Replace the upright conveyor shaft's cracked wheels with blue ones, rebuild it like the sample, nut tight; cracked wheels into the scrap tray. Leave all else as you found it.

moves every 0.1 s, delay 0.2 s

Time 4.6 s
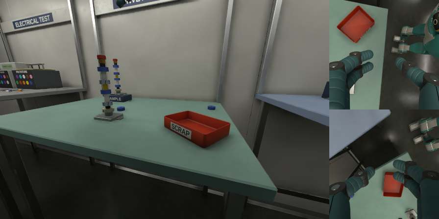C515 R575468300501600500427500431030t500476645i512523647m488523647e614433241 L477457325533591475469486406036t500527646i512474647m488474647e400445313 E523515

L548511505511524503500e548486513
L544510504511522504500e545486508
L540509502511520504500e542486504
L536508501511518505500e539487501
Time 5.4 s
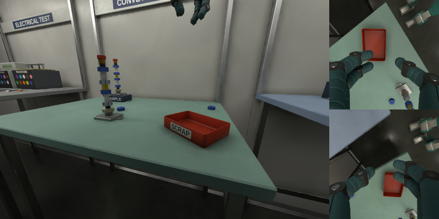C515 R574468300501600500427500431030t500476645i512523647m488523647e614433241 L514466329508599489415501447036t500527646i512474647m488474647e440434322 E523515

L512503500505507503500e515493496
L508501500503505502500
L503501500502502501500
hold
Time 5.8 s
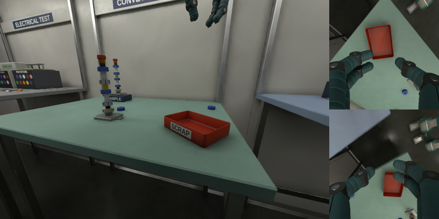C515 R574468300501600500427500431030t500476645i512523647m488523647e614433241 L522467330501600498408500460036t500527646i512474647m488474647e449430320 E523515

hold
hold
hold
B501501501
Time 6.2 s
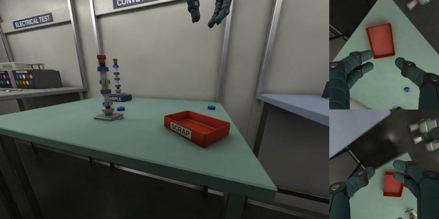C515 R574468300500600500427500431030t500476645i512523647m488523647e614433241 L522468330500600500407500462036t500527646i512474647m488474647e450429320 E523515

B503505506
L500500501 B506511513
B510517520
R498500502500500500500 B513523527
B515527533
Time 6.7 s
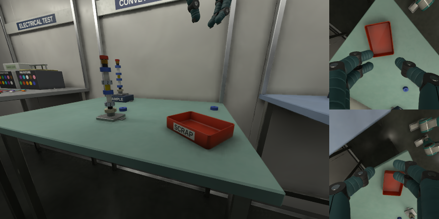C515 R575468300500600500427500431030t500476645i512523647m488523647e614433241 L522467330500600500407500462036t500527646i512474647m488474647e450429321 E523515

B517531537
R499500500 B519534540
B520535542
B520536543
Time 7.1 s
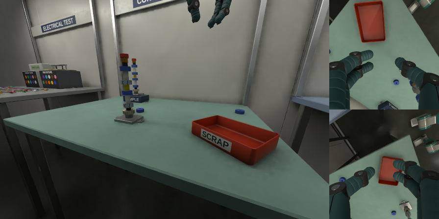C515 R575468300500600500427500431030t500476645i512523647m488523647e614433241 L522468330500600500408500462036t500527646i512474647m488474647e450429320 E523515

B519536542
B518534540
B517531537
B516527533
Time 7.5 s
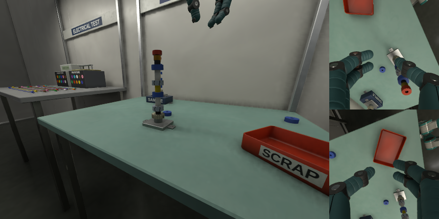C515 R574468300500600500427500431030t500476645i512523647m488523647e614433241 L522468330500600500407500462036t500527646i512474647m488474647e450429320 E523515

B513523528
B510518522
B507512514
B504506507
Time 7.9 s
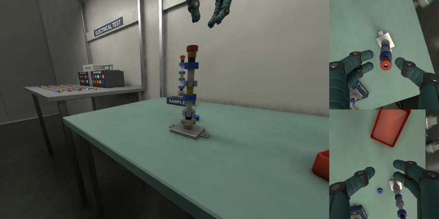C515 R574468300500600500427500431030t500476645i512523647m488523647e614433241 L522468330500600500407500462036t500527646i512474647m488474647e450429320 E523515

hold
hold
hold
hold
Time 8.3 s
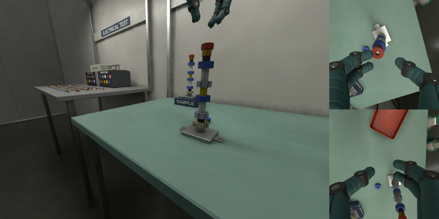C515 R574468300500600500427500431030t500476645i512523647m488523647e614433241 L522468330500600500407500462036t500527646i512474647m488474647e450429320 E523515

hold
hold
hold
E497500
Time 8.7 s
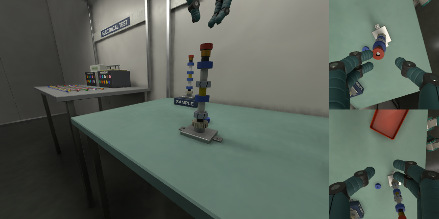C515 R574468300500600500427500431030t500476645i512523647m488523647e614433241 L522468330500600500407500462036t500527646i512474647m488474647e450429320 E523515

E479501
E449503
E415506
E390507
E381508
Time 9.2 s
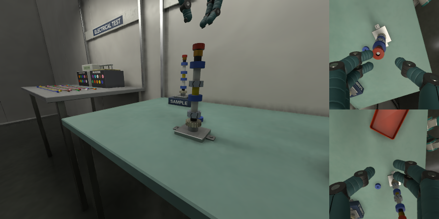C515 R569468306500600500433500426030t500476645i512523647m488523647e613433250 L514467331500600500411500455036t500527646i512474647m488474647e443429316 E518515

E390507
E417505
hold
hold
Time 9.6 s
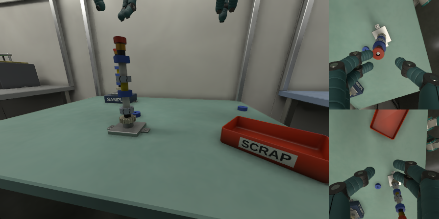C517 R525467329500600500474500403030t500476645i512523647m488523647e590432300 L465467327500600500441500419036t500527646i512474647m488474647e408429281 E491517

hold
hold
hold
hold
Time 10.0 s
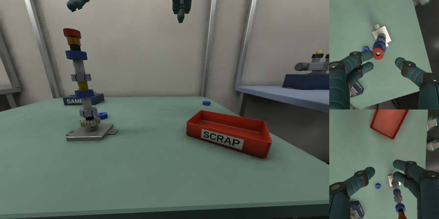C518 R507467332500600500491500400030t500476645i512523647m488523647e576432314 L449467320500600500456500410036t500527646i512474647m488474647e401428266 E481518

hold
L500507504
L499513508
L499516510
L499516509
L500518505
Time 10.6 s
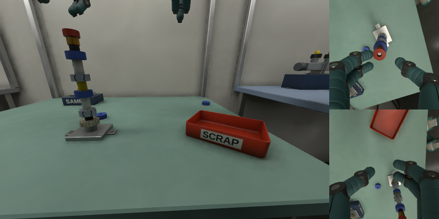C518 R507467332500600500491500400030t500476645i512523647m488523647e576432315 L448469322500600500456500410036t500527646i512474647m488474647e401430266 E481518

L500517501
L500515500
L500511500
L500506500
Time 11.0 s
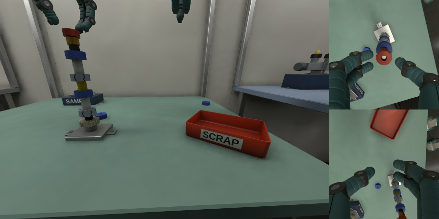C518 R507467332500600500491500400030t500476645i512523647m488523647e576432315 L448477324500600500456500410036t500527646i512474647m488474647e400434268 E481518

hold
hold
hold
L501499500t500494500i500505500m500505500
hold
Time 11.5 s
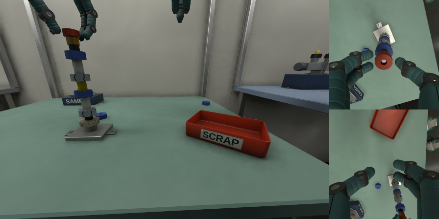C518 R507467332500600500491500400030t500476645i512523647m488523647e576432315 L448480324500600500456500410036t500527646i512474647m488474647e399435268 E481518

Li500505500m500505500
Lt500494500i500505500m500505500
Lt500494500i500505500m500505500
Lt500499500i500505500m500505500
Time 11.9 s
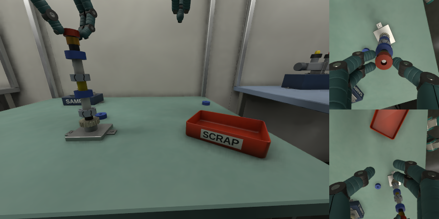C518 R507467332500600500491500400030t500476645i512523647m488523647e576432315 L448480324500600500456500410026t500522646i512479647m488479647e399435268 E481518

Li500505500m500502500
Lt500497499i500501500
Lt500481493i500511496m500512496
L500500500500498500500t500468484i500521490m500523490
L500500500500489500500t500469484i500522490
L500500501500479499500t500467481i500524488m500525488
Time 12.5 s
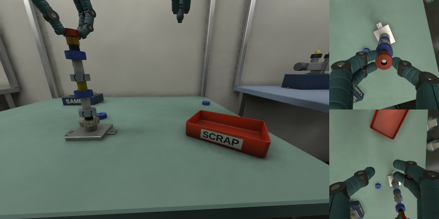C518 R507467332500600500491500400030t500476645i512523647m488523647e576432315 L448480324500600500456500410020t500520646i512483647m488482647e400435268 E481518

L500499501500474499500t500465479i500526487m500527487
L500499501500471500500t500462475i500529485m500530484e502493498
L500499501500460500500
L500499501500450500500
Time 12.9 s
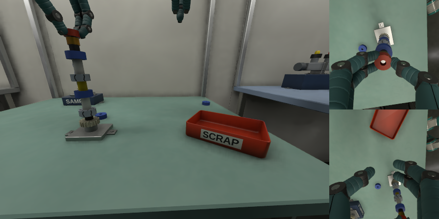C518 R507467332500600500491500400030t500476645i512523647m488523647e576432315 L448480324500600500479500402016t500517645i512485646m488483646e399435268 E481518

L499499502499446499500m500530485e502492497
L499499501499445499500
L499499501500444499500
L499499501499445500500e503490496
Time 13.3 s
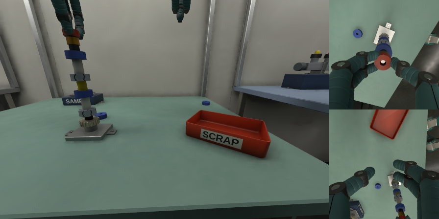C518 R507467332500600500491500400030t500476645i512523647m488523647e576432315 L448480324500600500544500410016t500517645i512485646m488484646e400431267 E481518

L499499501499445500500
L499499500499445499500
L499499500500446499500
L499499500499446499500e504489495
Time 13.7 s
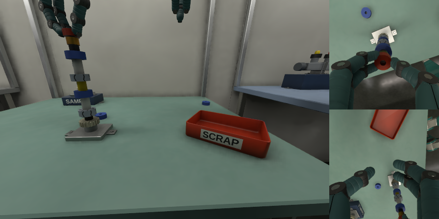C518 R507467332500600500491500400030t500476645i512523647m488523647e576432314 L449480324500600500596500472016t500517645i512485646m488484646e401427265 E481518

L499499499499446499500
L499499499499445499500
L499499499499445499500
L500499498499445499500e505488495
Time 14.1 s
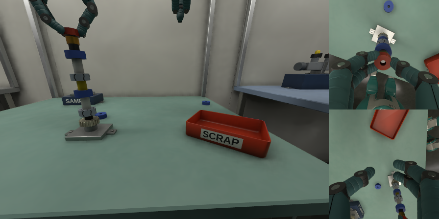C518 R507467332500600500491500400030t500476645i512523647m488523647e576432315 L448479325500600500587500549016t500517645i512485646m488484646e403423264 E481518

L500499498499445499500
L500499498499446500500
L501499498499446500500
L501499498499446499500e507488495
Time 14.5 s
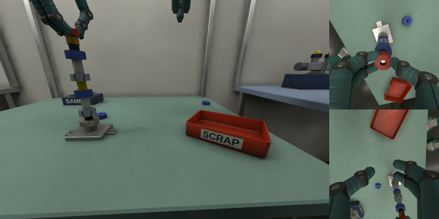C518 R507467332500600500491500400030t500476645i512523647m488523647e576432314 L448480325500600500523500597016t500517645i512485646m488484646e405419262 E481518

L501499498500445499500
L502499498500446500500
L502499499499446499500e503496498
L502499499499445499500e500501501
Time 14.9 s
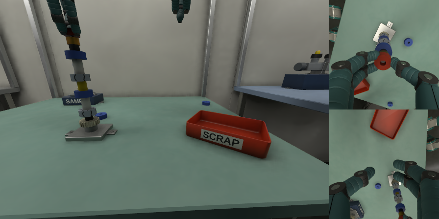C518 R507467332500600500491500400030t500476645i512523647m488523647e576432314 L448480325500600500445500584016t500517645i512485646m488484646e408415260 E481518

L502499499499446499500
L503499500499446499500e501499500
L503499500499446500500e501500500
L503499500499449499500
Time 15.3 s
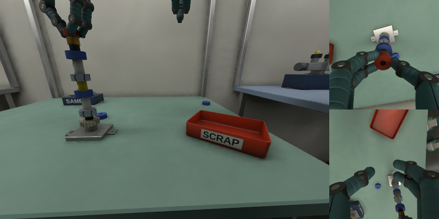C518 R507467332500600500491500400030t500476645i512523647m488523647e576432315 L448480324500600500402500518016t500517645i512485646m488484646e409414260 E481518

L503499501500468499500
L502499501500489500500
hold
hold
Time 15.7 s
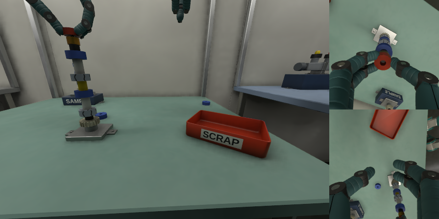C518 R507467332500600500491500400030t500476645i512523647m488523647e576432315 L448479324500600500412500453016t500517645i512485646m488484646e409413259 E481518

L501499501t500471484i500523489m500523489
L501499500t500489496i500508497m500508497
Lt500501500i500499500m500499500
L502499501501504500500t500502500i500498500m500498500
L502499501501522500500t500503500i500497500m500497500
L501500501501542500500t500503500i500496500m500496500
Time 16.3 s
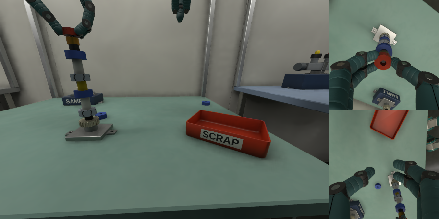C518 R507467332500600500491500400030t500476645i512523647m488523647e576432315 L448479324500600500413500452020t500519645i512483646m488482646e409412259 E481518

L500501501501551501500t500504499i500493500m500494500
L500501500501553501500t500504499
L500500500500554501500e495509504
L500500500500553501500t500501500
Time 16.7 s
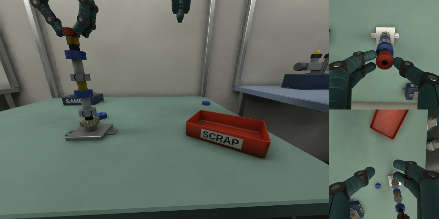C518 R507467332500600500491500400030t500476645i512523647m488523647e576432315 L448479324500600501401500511029t500524645i512478646m488477646e407416260 E481518

L500500500501553501500
L500500500501553500500
L499500500500553500500
L499500500501554501500e496507503
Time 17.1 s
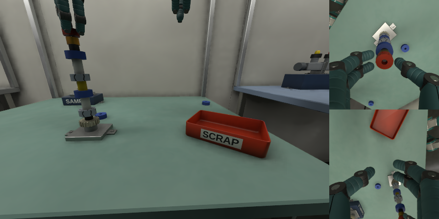C518 R507467332500600500491500400030t500476645i512523647m488523647e576432315 L448479324500600500438500579034t500526645i512476646m488475646e404420262 E481518

L500500500501553501500
L501500499501553500500
L500501500500553500500
L499500500501554501500e498507503
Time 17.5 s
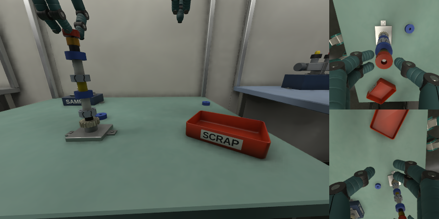C518 R507467332500600500491500400030t500476645i512523647m488523647e576432314 L448479324500600500513500599034t500526645i512475646m488475646e402424264 E481518

L500500500501553501500
L500500500501552500500
L500500500501553500500
L500500500501554501500e498506502
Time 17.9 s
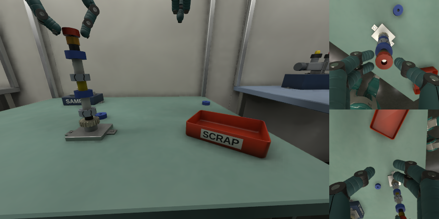C518 R507467332500600500491500400030t500476645i512523647m488523647e576432315 L448479324500600500580500560034t500526645i512475646m488475646e401428265 E481518

L500500500500553501500
L500500500500553501500
L500501500501553500500
L500500500501553500500e499505502
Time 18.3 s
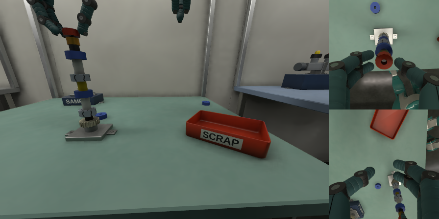C518 R507467332500600500491500400030t500476645i512523647m488523647e576432315 L448479324500600500599500485034t500526645i512475646m488475646e400431267 E481518

L500500500500553501500
L500499500501554501500
L500500500501553500500
L500501500500553500500e499506502
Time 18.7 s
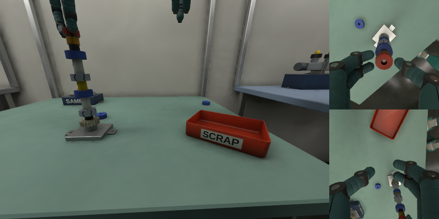C518 R507467332500600500491500400030t500476645i512523647m488523647e576432315 L448479324500600500558500418034t500526645i512475646m488475646e400434268 E481518

L500500500500553501500
L500500500501550501500
L500500500500531500500
L500500500500511500500
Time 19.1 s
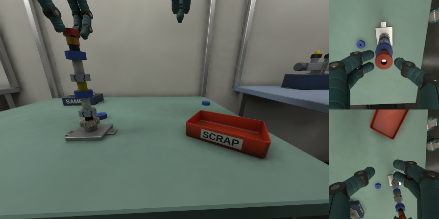C518 R507467332500600500491500400030t500476645i512523647m488523647e576432315 L448479324500600500483500401034t500526645i512475646m488475646e399437269 E481518

hold
hold
Lt500497500i500503500m500504500
Li500504500
Lt500496500m500504500
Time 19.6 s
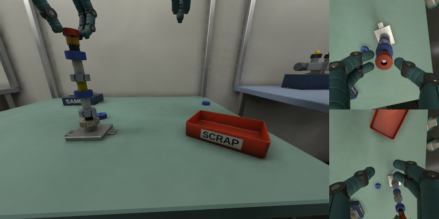C518 R507467332500600500491500400030t500476645i512523647m488523647e576432315 L448479324500600500465500406033t500526645i512475646m488475646e399439270 E481518

Lt500496500i500504500m500504500
Li500504500m500504500
Lt500497500m500504500
Lt500502500i500504500m500504500
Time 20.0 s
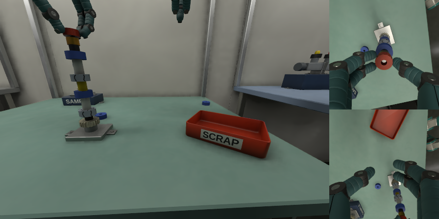C518 R507467332500600500491500400030t500476645i512523647m488523647e576432315 L448479324500600500465500406025t500522645i512480646m488480646e399439270 E481518

Li500504500m500499500
Lm500499500
Lt500497499i500501499m500503499
Lt500490498i500506498m500508498
Lt500483495i500511496m500514496
Lt500487496i500509497m500511497
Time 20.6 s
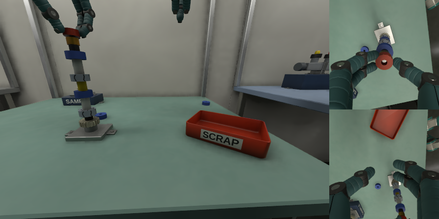C518 R507467332500600500491500400030t500476645i512523647m488523647e576432314 L448479324500600500465500406022t500522645i512483646m488482646e399439270 E481518

Li500510497
Lt500488495m500511496
Lt500487495
L500500500500497500500i500510496m500512496
L500500500500478500500i500511496
L500500500499458500500t500486495e501492497
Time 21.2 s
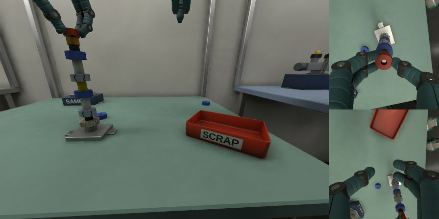C518 R507467332500600500491500400030t500476645i512523647m488523647e576432315 L448479324500600500466500406018t500520645i512485646m488483646e399439270 E481518

L500500500499450500500
L500500500500447499500
L500500500500447499500t500485494m500513495
L500500500499447499500i500512495
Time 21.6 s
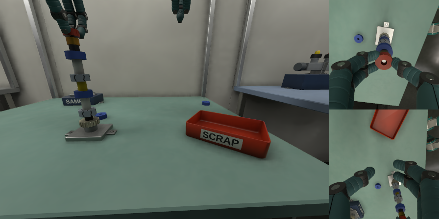C518 R507467332500600500491500400030t500476645i512523647m488523647e576432314 L448479324500600500526500403018t500520645i512485646m488484646e400436269 E481518

L500500500499447500500t500484494e502490496
L500500500499447500500
L500500500500447499500t500483493m500513495
L500500500500447499500i500513495
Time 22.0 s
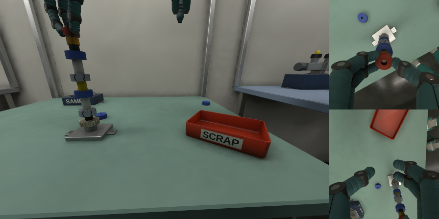C518 R507467332500600500491500400030t500476645i512523647m488523647e576432315 L448479324500600500587500450018t500520645i512485646m488484646e400433268 E481518

L500500500499447500500m500514495
L500500500499447499500
L500500500500446499500e502489495
L500500500499447500500
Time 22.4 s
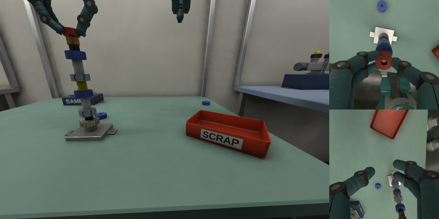C518 R507467332500600500491500400030t500476645i512523647m488523647e576432315 L448479324500600500596500527018t500519645i512485646m488484646e400431267 E481518

L500500500499447500500
L500500500499447499500
L500500500500447499500
L501500500500447500500e504489495
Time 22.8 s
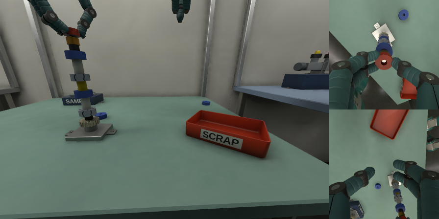C518 R507467332500600500491500400030t500476645i512523647m488523647e576432315 L448479324500600500548500588018t500520645i512485646m488484646e402427265 E481518

L501500500499447500500
L501500500499447499500
L501500500500447499500
L501500500500447499500
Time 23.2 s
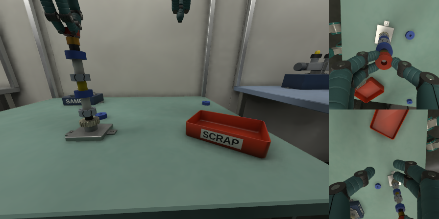C518 R507467332500600500491500400030t500476645i512523647m488523647e576432315 L448479324500600500471500596018t500520645i512485646m488484646e403423263 E481518

L501500500499447499500e507489497
L501500500499447500500
L501500500499447500500
L501500500499447499500
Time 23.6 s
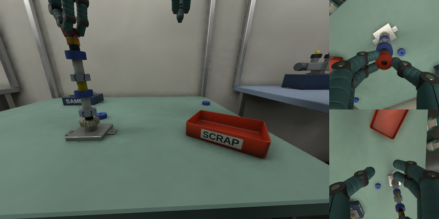C518 R507467332500600500491500400030t500476645i512523647m488523647e576432315 L448479324500600500412500547018t500520645i512485646m488484646e405419262 E481518

L501500500499447499500
L501500500499450499500
L501500500500469500500e507492497
L501500500500489500500
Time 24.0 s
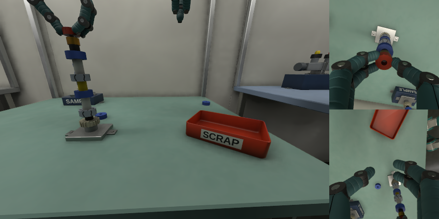C518 R507467332500600500491500400030t500476645i512523647m488523647e576432315 L448479324500600500405500470018t500520645i512485646m488484646e408415260 E481518

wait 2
L500500500t500486495i500509497m500510496
L500499500t500495499i500503499m500504499
Lt500501500i500499500m500499500
L501500500500504500500t500502500i500498500m500498500
